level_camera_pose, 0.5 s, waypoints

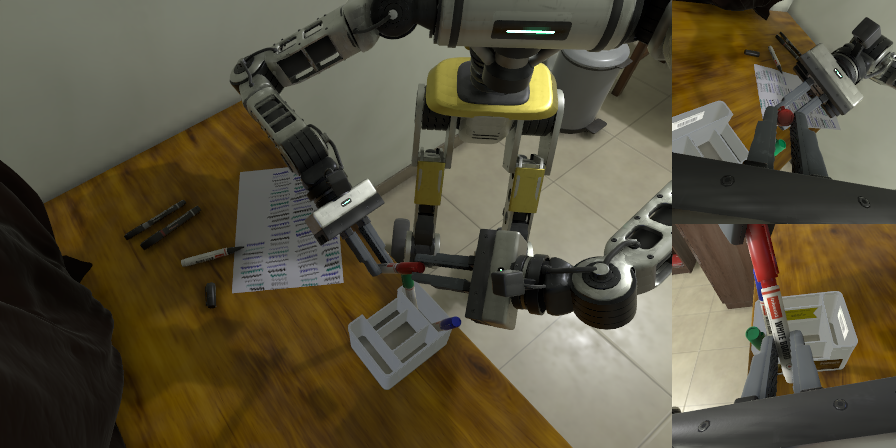R 20 622 340, 52 50 -69, -76 -9 -64, 14. L 78 550 291, -84 39 38, 26 -32 91, 14. Camera 766, -6 83 56, 100 7 0
R505656335552550431424491436014 L519638323416539538526468591014

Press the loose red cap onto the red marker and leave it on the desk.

R505655335552549430424491436000 L519638323416538539527467591000
